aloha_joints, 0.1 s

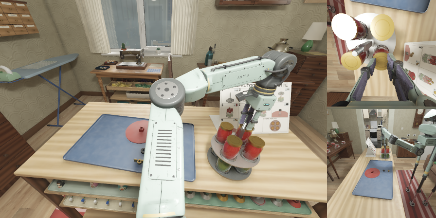R joints -9 113 83 81 -111 -99 13, 682 -315 208, 1 -1 -100, 100 3 1, 30. Torso joints 618. Base. Camera 242 8 566, 82 6 -57, 7 -100 0
[-0.158, 1.967, 1.456, 1.407, -1.945, -1.733, 0.234, 0.25, 0.618, 0.000, 0.000, 0.000]

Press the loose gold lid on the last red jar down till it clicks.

[-0.155, 1.944, 1.476, 1.413, -1.933, -1.720, 0.235, 0.25, 0.616, 0.000, 0.000, 0.000]
